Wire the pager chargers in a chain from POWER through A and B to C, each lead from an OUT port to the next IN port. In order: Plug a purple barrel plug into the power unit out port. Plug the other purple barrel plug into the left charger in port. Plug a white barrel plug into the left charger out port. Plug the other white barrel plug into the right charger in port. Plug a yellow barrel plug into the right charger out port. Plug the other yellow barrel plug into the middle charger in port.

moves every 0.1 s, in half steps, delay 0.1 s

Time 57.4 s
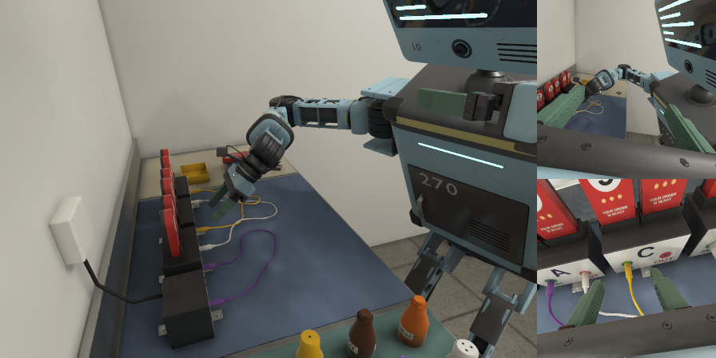C526 R461609429432570478470500595071e510568518 L559523352471507596596504528110e608588300

R581430523500500500532
R576438520
R560452517
R540466513
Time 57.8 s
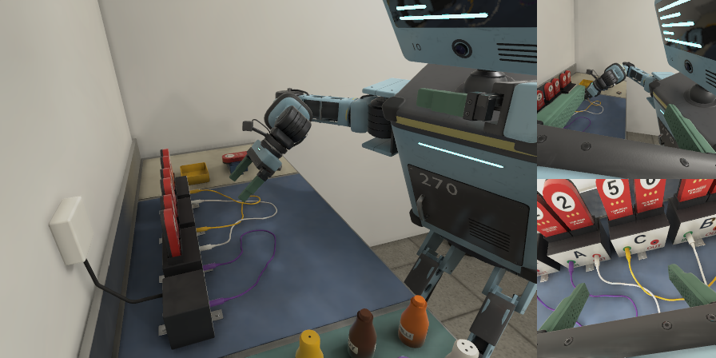C526 R478595434432570478469500595110e514564524 L559523352471507596596504528110e608588300

R519482507499502498500
R506494500
hold
hold
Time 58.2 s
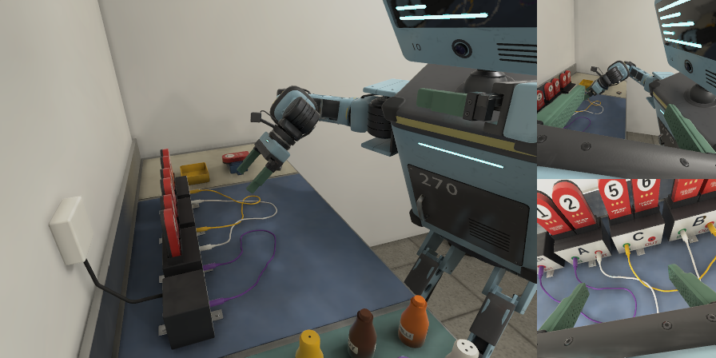C526 R482592436432570479470500595110e515563525 L559523352471507596596504528110e608588300

hold
hold
hold
hold
